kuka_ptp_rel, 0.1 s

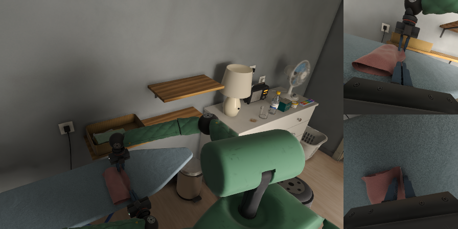R joints 85 15 -99 83 -94 79 69, 818 99 5, 0 -1 -100, 0 -100 1, 17. L joints 63 41 -113 129 -41 -98 -72, 628 104 2, 100 0 0, 0 -100 3, 2. Torso joints 722. Base. Camera -119 344 975, 72 -45 -53, -50 -86 4

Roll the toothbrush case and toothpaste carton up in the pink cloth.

R: PTP_REL {A1 0.00, A2 -0.12, A3 0.05, A4 -0.44, A5 0.07, A6 0.03, A7 -0.33}
R: GRIP(18.6)
L: GRIP(0.0)
